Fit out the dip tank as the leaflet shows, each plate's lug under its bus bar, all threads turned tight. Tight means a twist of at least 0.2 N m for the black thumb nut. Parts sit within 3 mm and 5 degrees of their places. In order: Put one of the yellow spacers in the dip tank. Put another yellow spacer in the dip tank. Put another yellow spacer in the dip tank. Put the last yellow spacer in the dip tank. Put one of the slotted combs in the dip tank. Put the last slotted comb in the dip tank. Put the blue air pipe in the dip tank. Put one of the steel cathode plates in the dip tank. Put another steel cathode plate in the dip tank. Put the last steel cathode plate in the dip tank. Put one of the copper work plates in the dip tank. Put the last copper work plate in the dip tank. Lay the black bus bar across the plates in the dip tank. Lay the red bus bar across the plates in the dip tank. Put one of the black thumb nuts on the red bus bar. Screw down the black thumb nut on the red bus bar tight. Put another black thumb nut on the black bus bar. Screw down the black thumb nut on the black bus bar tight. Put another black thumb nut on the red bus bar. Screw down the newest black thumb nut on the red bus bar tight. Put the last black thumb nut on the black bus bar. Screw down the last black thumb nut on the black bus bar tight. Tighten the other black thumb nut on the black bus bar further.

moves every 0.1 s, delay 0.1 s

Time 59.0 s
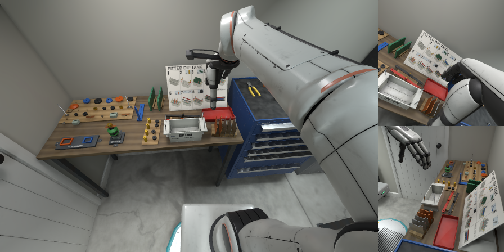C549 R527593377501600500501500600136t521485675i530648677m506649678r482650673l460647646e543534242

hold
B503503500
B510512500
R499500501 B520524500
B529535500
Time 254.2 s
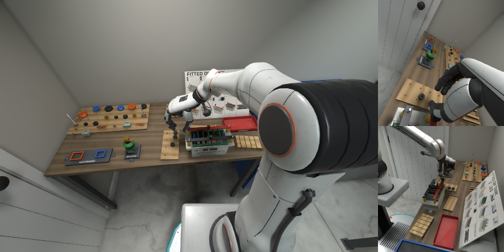C549 R490640372494600501402494517033t531537677i533592678m509592678r486557593l470555585e539534278

R509499514t491505499
R515500509t491500500
R518500501t493497501
R519499495t494491502
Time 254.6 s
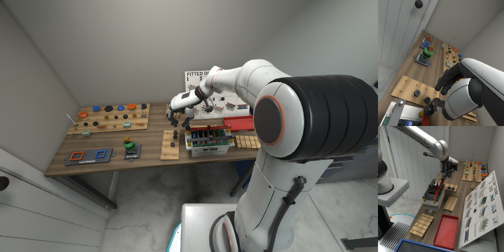C549 R494640377494600501402494517019t522552674i533592678m509592678r486557593l470555585e539535282

R516499488t498488503
R510501484t502485504
R505502486t506485504
Rt510488503
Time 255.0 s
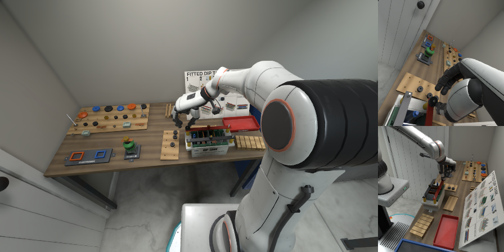C549 R499639374494600502402493517029t511542676i533592678m509592678r486557593l470555585e540534279

Rt511494502
Rt508500500
Rt505503500
Rt503505499
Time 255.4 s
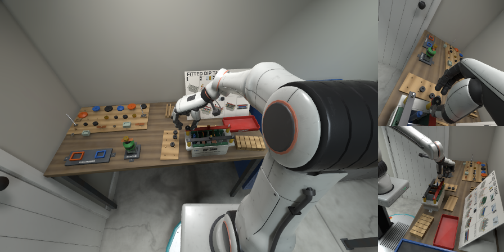C549 R499640372494600501402494517038t523533678i533592678m509592678r486557593l470555585e540534278

R501499499t501506499
R502499499t500507499
R500499495t500508499
R494499489t500508498
R487499488t500508498
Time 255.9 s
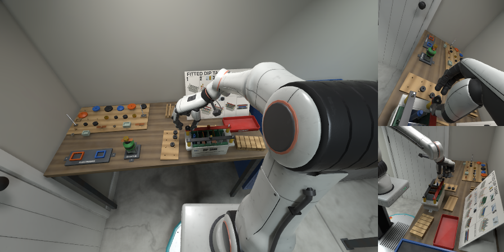C549 R499640372494600501402494517035t524536678i533592678m509592678r486557593l470555585e540534277

R481499492t500509498
R480499500t499509498
R483499508t497508498
R490499514t498502500
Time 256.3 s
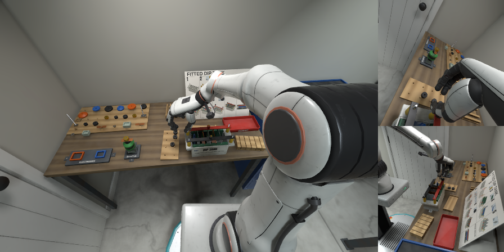C549 R492640369494600501402494517028t524543676i533592678m509592678r486557593l470555585e539534276

R498499517t499497501
R507499516t499495501
R514500513
R518500505
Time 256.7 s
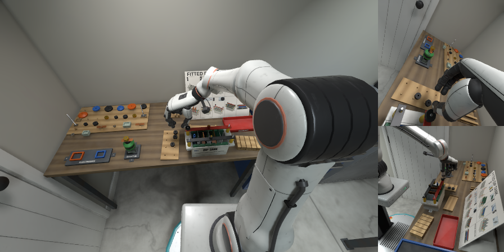C549 R491639376494600501402494517027t522544676i533592678m509592678r486557593l470555585e538535282

R521499497t499494501
R519499489500500500500t501492502
R513500483t503491502
R507501483t506492502
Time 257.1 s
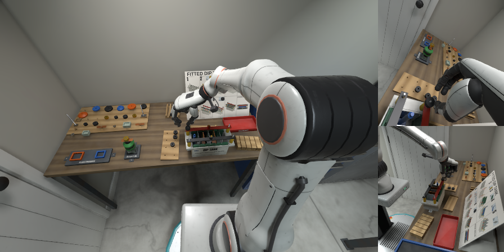C549 R497639377494600502402493517025t517546675i533592678m509592678r486557593l470555585e540535281

R502501489t508496502
Rt506500501
Rt504502500
Rt502504499
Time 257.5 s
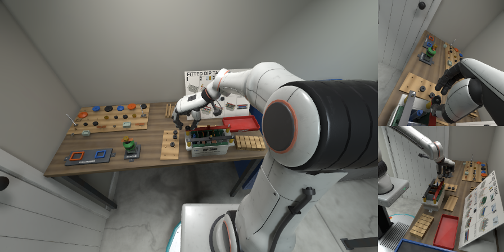C549 R499640372494600501402493517036t522535678i533592678m509592678r486557593l470555585e540534278

R503500498500500499500t501505499
R507502498499500496500t500506499
R507502498499500496500t500505499
R504501499t498502500
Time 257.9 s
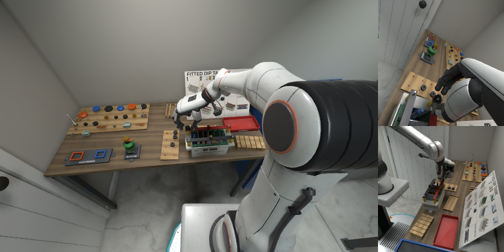C549 R500640372495600501402495517033t524538677i533592678m509592678r486557593l470555585e540534278

Rt498500500
Rt497499500
hold
Rt498499500
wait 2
R500500500t500503500i500498500m500497500
Rt500505500i500495500m500495500
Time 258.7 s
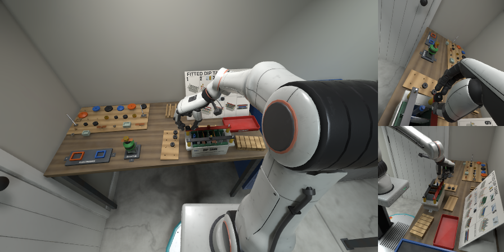C549 R502641372498600500401498517030t521541677i533592678m509592678r486557593l470555585e540534278

hold
Rt500505500i500495500m500495500
Rt500505500i500495500m500495500
Rt500502500i500495500m500495500
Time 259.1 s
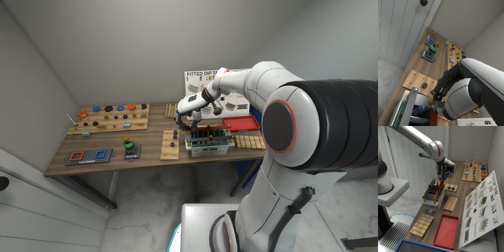C549 R502640372498600500401498517020t521545677i533587678m509587678r486557593l470555585e540534278

Rt501506498i500498499m499497498
Rt502518494i499493497m499492496r500501497l501501497
Rt503530489i498488495m499487493r500500496l501501496
Rt503533488i497486495m499486494r500500496
R500499499500502500500i497486495m499486494r500500496l501501496
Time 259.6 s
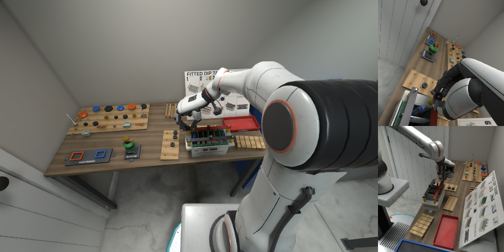C549 R502641372498600500401498517016t521547676i534585678m509585677r486557591l470556582e540534278

R500499499500509500500t504530489r500501496
R500499499500516500500r500501496l501501497
R500499499501519500500r500501496l500501497
R500499499501520500500
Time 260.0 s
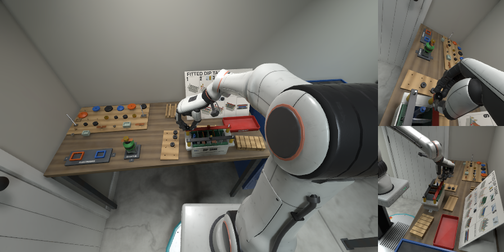C549 R502641372498600500404498529015t520548676i533585677m508584677r486558586l470557578e540533275

R500499499501520500500r500501496l500501497
R499499499501520500500
R499499499501520500500r499501497l500501497
R499499499501520500500
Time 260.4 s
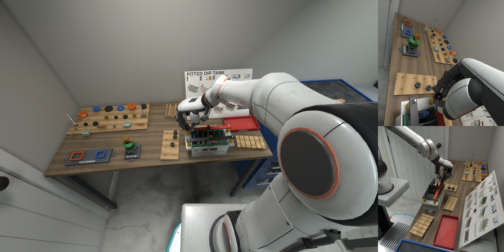C549 R502641372498600501417498556015t520548676i533584677m508584677r486558582l469559575e540532265

R500499499500520500500t505531488r499502498
R499499499500520499500
R499499499501520499500
R499499499501519499500
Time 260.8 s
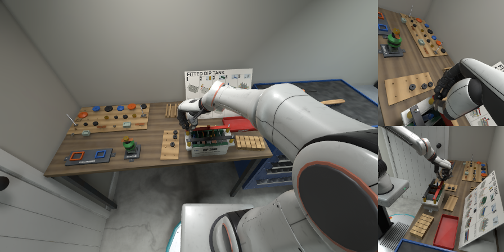C549 R502641372499600500438499578014t520548676i533584677m508584677r485560580l469559573e541532257

R500499499500517500500
R500499499500516500500
R499499499501515499500
R499499499501515499500
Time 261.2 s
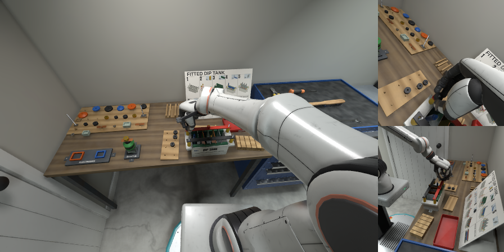C549 R502641371499600501460499592014t519549676i534584677m508585678r485560579l469559573e543532253

R499499500500515500500t508530489i497486495m500485493r500501500
R500499500500515500500
R500499500500516499500
R500499500500517499500
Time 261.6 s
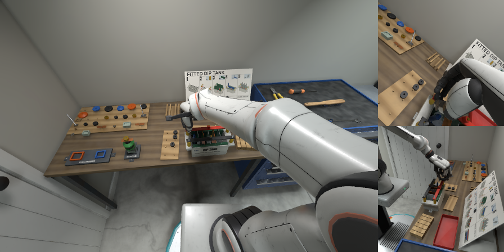C549 R501641371499600502482498598015t517549676i533584677m508585678r486560580l469559573e544532251

R500499500500518499500t510530489
R500499500500518499500
R500499500500512499500
hold
